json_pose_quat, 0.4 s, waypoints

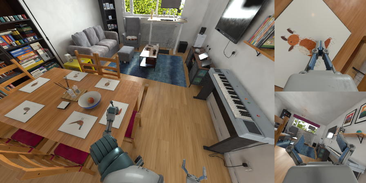R 373 -143 186, 66 48 58, 28 -87 40, 96. L 312 619 37, 40 39 -83, 88 -41 23, 0. Base. Head 45 46. Camera 63 60 928, 49 49 -72, 70 -71 0
{"right": {"position": [0.373, -0.143, 0.186], "rotation": [0.050, -0.387, -0.248, -0.887], "gripper": 0.096}, "left": {"position": [0.312, 0.619, 0.037], "rotation": [0.050, -0.787, -0.543, -0.288], "gripper": 0.000}, "base": [0.000, 0.000, 0.000], "head": [0.781, 0.800]}

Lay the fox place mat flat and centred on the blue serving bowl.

{"left": {"position": [0.252, 0.610, 0.036]}, "head": [0.783, 0.800]}
